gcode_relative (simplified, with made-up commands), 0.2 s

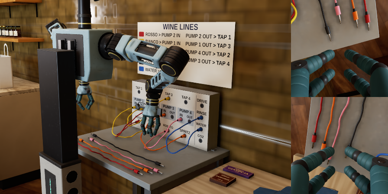R 223 -265 165, -11 0 -99, 96 27 -10, 15, tips 19 -15 131, 19 16 131, -19 16 131, -19 -16 131. L 234 307 182, 0 -1 -100, -96 30 0, 15, tips 19 15 131, 19 -15 131, -19 -16 131, -19 16 131. Base. Camera -831 -1365 663, 67 72 -21, 73 -68 1

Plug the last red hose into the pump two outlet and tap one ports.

T1 G91 G1 X-25.3 Y-9.6 Z-23.3 A0.4 B-1.2 C-2.9 S15.7
T2 G91 G1 X-27.3 Y-3.3 Z-26.6 A0.3 B-0.4 C4.4 S14.9
